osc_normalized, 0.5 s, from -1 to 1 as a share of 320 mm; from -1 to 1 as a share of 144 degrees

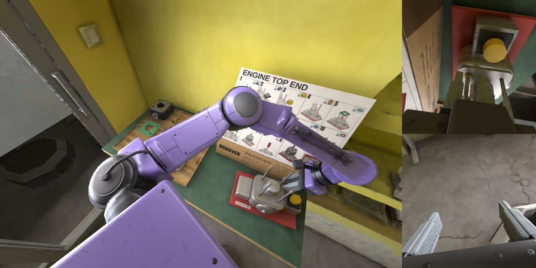R -100 -287 486, -82 0 -57, 0 100 0, 94. L 487 -5 941, -13 32 -94, -92 -39 -1, 21. Base. Head 48 50. Camera 102 57 1488, 43 47 -77, 74 -68 0

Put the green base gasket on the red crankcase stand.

[0.000, 0.000, 0.000, 0.000, 0.000, 0.000, -1.00, -0.004, 0.012, 0.350, 0.000, 0.000, 0.000, 0.16, 0.000, 0.000, 0.000, 0.000, 0.000]
